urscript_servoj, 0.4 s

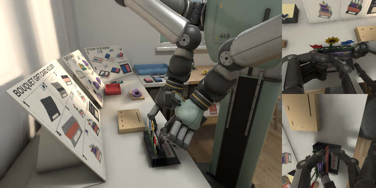R joints 105 14 -124 127 -69 -17 45, 418 -113 43, 26 -13 -96, -86 42 -29, 13, tips 0 -16 145, 23 103 129, 0 15 147, -23 103 129. L joints 96 19 -121 122 -37 -41 -132, 473 -47 57, 47 -40 -79, -64 -76 0, 0, tips 0 0 145, 23 -11 108, 0 -12 108, -23 -11 108. Torso joints 669. Base. Camera 788 216 355, -61 -71 -35, -75 66 -1
servoj([1.8401, 0.2497, -2.1666, 2.2132, -1.2004, -0.3028, 0.7855]) # right
rq_move(229) # right
set_thumb([0.000, -0.016, 0.145]) # right
set_index([0.023, 0.103, 0.129]) # right
set_middle([0.000, 0.015, 0.147]) # right
set_ring([-0.023, 0.103, 0.129]) # right
servoj([1.6761, 0.3329, -2.1047, 2.1287, -0.6509, -0.7151, -2.3123]) # left
rq_move(255) # left
set_thumb([0.000, 0.000, 0.145]) # left
set_index([0.023, -0.011, 0.108]) # left
set_middle([0.000, -0.012, 0.108]) # left
set_ring([-0.023, -0.011, 0.108]) # left
set_torso([0.669])
set_base([0.000, 0.000, 0.0000])

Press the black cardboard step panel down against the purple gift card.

servoj([1.8333, 0.2539, -2.1706, 2.2059, -1.1922, -0.3009, 0.7723]) # right
rq_move(232) # right
set_thumb([0.000, -0.015, 0.145]) # right
set_middle([0.000, 0.014, 0.147]) # right
set_ring([-0.023, 0.102, 0.129]) # right
servoj([1.6757, 0.3471, -2.1101, 2.1219, -0.6181, -0.6918, -2.3613]) # left
set_index([0.023, -0.011, 0.109]) # left
set_middle([0.000, -0.011, 0.108]) # left
set_ring([-0.023, -0.011, 0.109]) # left
set_base([0.000, 0.000, 0.0002])
